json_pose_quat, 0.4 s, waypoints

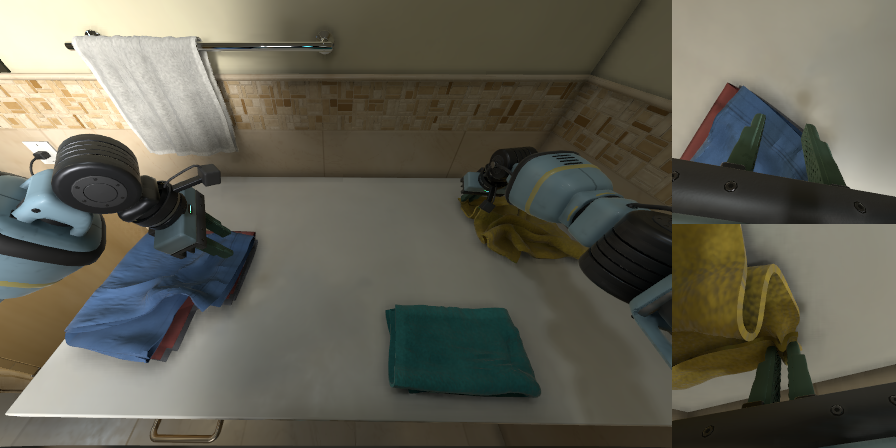R 775 -421 801, 47 -6 -88, 13 99 1, 9. L 493 220 919, 28 -26 -92, -92 -34 -18, 39. Base. Head 0 46. Camera 212 1 1258, 70 0 -72, 0 -100 0
{"right": {"position": [0.775, -0.421, 0.801], "rotation": [0.243, 0.064, 0.968, -0.013], "gripper": 0.009}, "left": {"position": [0.493, 0.220, 0.919], "rotation": [0.025, 0.795, -0.575, 0.192], "gripper": 0.039}, "base": [0.000, 0.000, 0.000], "head": [0.001, 0.798]}

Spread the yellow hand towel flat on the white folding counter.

{"right": {"position": [0.773, -0.421, 0.811], "rotation": [0.241, 0.067, 0.968, -0.014], "gripper": 0.005}, "left": {"position": [0.494, 0.220, 0.918], "rotation": [0.024, 0.795, -0.575, 0.192]}, "head": [-0.007, 0.798]}
